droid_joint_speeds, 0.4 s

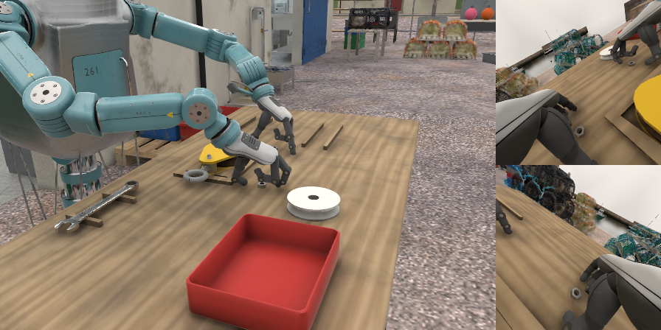R joints 65 24 -53 60 56 -52 20, 672 -157 864, -3 26 -96, 99 17 2, 40, tips 14 8 112, 15 81 112, 6 43 74. L joints 77 27 -84 79 52 -46 57, 619 69 869, -2 -27 -96, -99 17 -2, 79, tips 17 20 119, 16 -104 124, 6 -44 74. Torso joints 292. Base. Camera 973 -935 1243, -37 85 -37, 92 39 -2

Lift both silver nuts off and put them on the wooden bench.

[0.09, 0.09, -0.06, 0.18, 0.03, -0.11, 0.13, 0.60, 0.001, 0.010, 0.000, 0.000, 0.000, 0.000, 0.000, 0.000, 0.000, 0.07, 0.05, 0.04, 0.13, 0.04, -0.11, 0.02, 0.39, -0.002, -0.034, 0.011, -0.003, 0.008, 0.003, 0.000, 0.000, 0.000, 0.000, 0.000, 0.000, 0.000]
